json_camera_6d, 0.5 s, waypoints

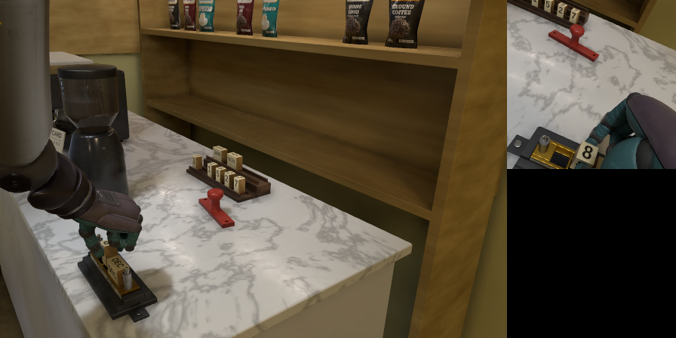R -228 125 669, -21 80 56, 80 -18 57, 8, tips 15 30 124, 15 61 125, 6 44 67, -10 41 60, -21 41 54. Base. Camera 414, 2 -94 -34
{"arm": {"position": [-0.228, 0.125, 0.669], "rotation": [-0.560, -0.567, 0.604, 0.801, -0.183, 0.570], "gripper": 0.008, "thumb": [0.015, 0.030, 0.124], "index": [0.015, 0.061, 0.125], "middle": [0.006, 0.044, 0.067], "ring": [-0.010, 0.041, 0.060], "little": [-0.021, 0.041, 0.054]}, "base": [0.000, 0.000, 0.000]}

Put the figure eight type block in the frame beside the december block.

{"arm": {"position": [-0.228, 0.138, 0.674], "rotation": [-0.560, -0.567, 0.604, 0.801, -0.184, 0.570], "gripper": 0.000, "thumb": [0.016, 0.035, 0.123], "index": [0.017, 0.056, 0.124], "middle": [0.006, 0.044, 0.067], "ring": [-0.010, 0.041, 0.059], "little": [-0.021, 0.041, 0.054]}, "base": [0.000, 0.000, 0.000]}
